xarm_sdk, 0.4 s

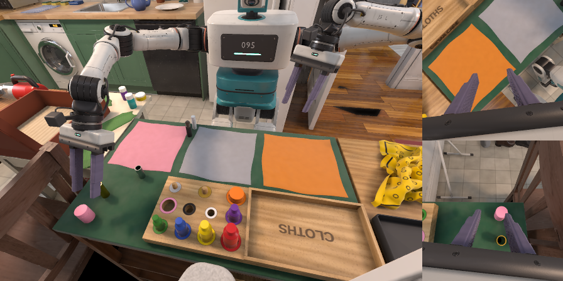R 722 -357 115, 56 -6 -82, -12 -99 -1, 51. L 332 181 178, 28 -19 -94, -56 -83 0, 62. Base. Camera 913 46 553, -69 -19 -70, -22 97 -5
right.set_servo_cartesian([721.7, -357.5, 115.3, -179.6, -34.5, -7.1])
right.set_gripper_position(337)
left.set_servo_cartesian([331.6, 180.6, 178.3, -179.8, -20.0, -34.5])
left.set_gripper_position(412)
base.move(0.0, 0.0, 0.0)

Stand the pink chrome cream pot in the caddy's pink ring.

right.set_servo_cartesian([746.4, -386.9, 71.3, -180.1, -35.1, -8.0])
base.move(0.0, -0.1, 0.0)
